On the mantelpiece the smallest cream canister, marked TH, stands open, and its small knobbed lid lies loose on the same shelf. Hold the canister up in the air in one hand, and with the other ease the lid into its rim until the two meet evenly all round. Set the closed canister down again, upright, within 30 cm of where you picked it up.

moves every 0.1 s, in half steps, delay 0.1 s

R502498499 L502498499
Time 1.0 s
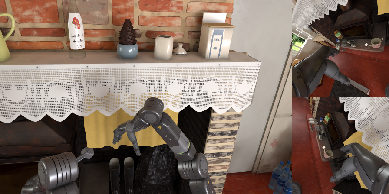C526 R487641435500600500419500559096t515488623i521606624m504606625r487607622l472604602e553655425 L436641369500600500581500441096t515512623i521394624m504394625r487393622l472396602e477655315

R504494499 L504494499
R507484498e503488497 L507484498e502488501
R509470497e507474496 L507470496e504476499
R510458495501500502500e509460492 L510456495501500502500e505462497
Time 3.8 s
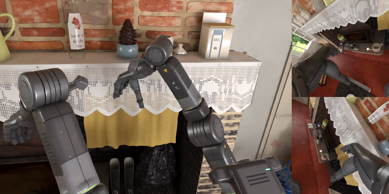C526 R488589434499600501419498559096t515488623i521606624m504606625r487607622l472604602e554603410 L436590369500600501581500441096t515512623i521394624m504394625r487393622l472396602e487604322

hold
hold
R509494507499504504500 L509500507502502499500
R517490513497506510500 L515504515506502495500
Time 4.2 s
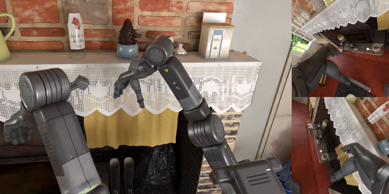C526 R489588433499600501419498559096t515488623i521606624m504606625r487607622l472604602e555603410 L436590369500600501581500441096t515512623i521394624m504394625r487393622l472396602e488604322

R532482526497512518500 L523508528509504490500
R546476534495516526500 L535512539513504485500
R559472542493522531500 L548516551516506480500
R562470545493522533500 L553516555519508476500
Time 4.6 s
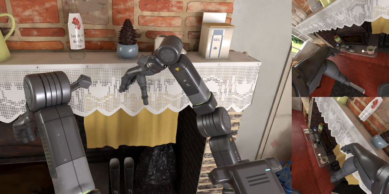C526 R494585439486599499426490566096t515488623i521606624m504606625r487607622l472604602e564602423 L441592375508599507579498439096t515512623i521394624m504394625r487393622l472396602e484605319

R560470544494524534500 L554514557520510473500
R558470544494524536500 L550514556520510473500
R556470543494524536500 L551510554522508473500
R556470543493522533500 L550506552522508473500
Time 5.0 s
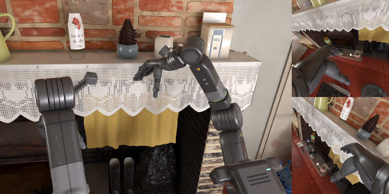C526 R505579448463593499442477578096t515488623i521606624m504606625r487607622l472604602e580604436 L452596387525595519575493434096t515512623i521394624m504394625r487393622l472396602e479609318

R556470543493524533500 L550502552522508473500
R559470542493524533500 L550500552522510473500
R558470544494524534500 L550498550522510475500
R557470541494524534500 L549496547520508474500
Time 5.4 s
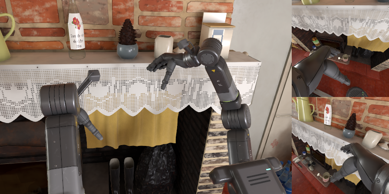C526 R515574457443582503461470587096t515488623i521606624m504606625r487607622l472604602e592608443 L462596398543585531569491428096t515512623i521394624m504394625r487393622l472396602e474614319

R557470541494524536500 L547492545520508473500
R555472541494522534500 L546488542522508473500
R555474541494522534500 L543486539522510473500
R553472540493524533500 L541484539522510475500
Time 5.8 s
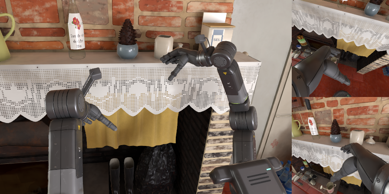C526 R525568466426567510483467593096t515488623i521606624m504606625r487607622l472604602e602612448 L472594408559571539563490423096t515512623i521394624m504394625r487393622l472396602e470618321

R553472540492524535500 L539482536522508473500
R553472540494524534500 L538480536522508473500e489520509
R553472540494524534500 L537478531522508473500e487520509
R552472538494524534500e517520513 L533476528520508474500
